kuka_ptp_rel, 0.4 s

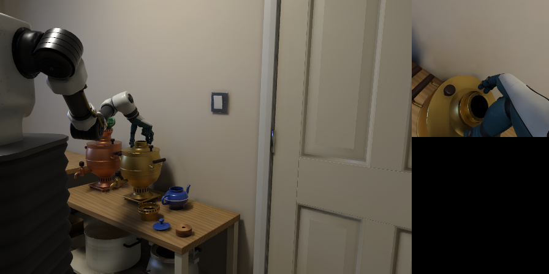R joints 45 -7 60 -28 -76 38, 655 -233 276, 0 -1 -100, 81 -58 0, 84, tips 15 -3 125, 25 96 126, 7 95 126, -10 42 57, -22 41 51. Torso joints 437. Base. Camera -791 -583 525, 99 3 -15, 3 -100 2

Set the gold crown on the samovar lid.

PTP_REL {A1 -7.15, A2 5.66, A3 16.73, A4 7.47, A5 -6.91, A6 -8.31}
GRIP(96.0)
SET_thumb({thumb_x 0.0, thumb_y -2.7, thumb_z -0.3})
SET_index({index_x 0.0, index_y 3.7, index_z -0.5})
SET_middle({middle_x 0.0, middle_y 4.2, middle_z 0.1})
SET_ring({ring_x 0.1, ring_y 0.7, ring_z 5.8})
SET_little({little_x 1.0, little_y -1.3, little_z 5.9})
